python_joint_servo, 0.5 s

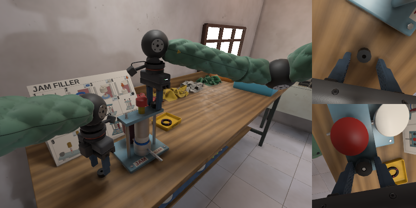R joints 46 26 -58 102 -127 105 150, 727 -41 199, 0 0 -100, 100 0 0, 39. L joints 61 42 -91 96 65 -72 -16, 726 191 44, 0 0 -100, -97 -26 0, 50. Torso joints 889. Base. Camera 330 309 443, 68 -61 -42, -66 -75 2
right.servo_j([0.809, 0.450, -1.009, 1.782, -2.223, 1.828, 2.616])
right.gripper.move(0.039)
left.servo_j([1.056, 0.728, -1.595, 1.679, 1.126, -1.251, -0.283])
left.gripper.move(0.050)
torso.move(0.889)
base.move(0.000, 0.000, 0.000)

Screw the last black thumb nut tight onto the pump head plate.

right.servo_j([0.947, 0.512, -1.195, 1.784, -2.101, 1.709, 1.608])
